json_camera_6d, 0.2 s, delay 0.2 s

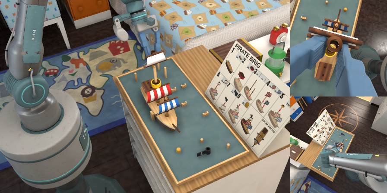R 22 -166 1283, 29 91 28, -91 35 -20, 20. Base. Camera 1152, -10 -69 -72
{"arm": {"position": [0.022, -0.166, 1.283], "rotation": [0.284, 0.199, -0.938, -0.914, 0.352, -0.202], "gripper": 0.020}, "base": [0.000, 0.000, 0.000]}

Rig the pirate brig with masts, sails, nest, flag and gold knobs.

{"arm": {"position": [0.023, -0.150, 1.299], "rotation": [0.270, 0.203, -0.941, -0.918, 0.348, -0.189], "gripper": 0.000}, "base": [0.000, 0.000, 0.000]}
